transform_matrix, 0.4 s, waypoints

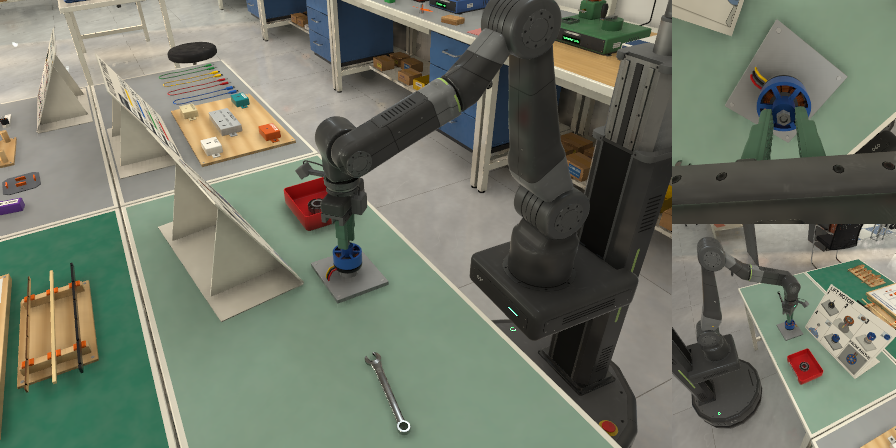R 519 -78 98, 0 0 -100, -72 -69 0, 22. Camera 835 759 749, -28 -78 -56, -92 38 -7
matrix: 0.689 -0.725 -0.002 0.519 -0.725 -0.689 -0.002 -0.078 0.000 0.003 -1.000 0.098; gripper: 0.022

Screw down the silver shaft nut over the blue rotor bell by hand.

matrix: 0.681 -0.732 0.002 0.519 -0.732 -0.681 -0.002 -0.078 0.003 0.000 -1.000 0.098; gripper: 0.000
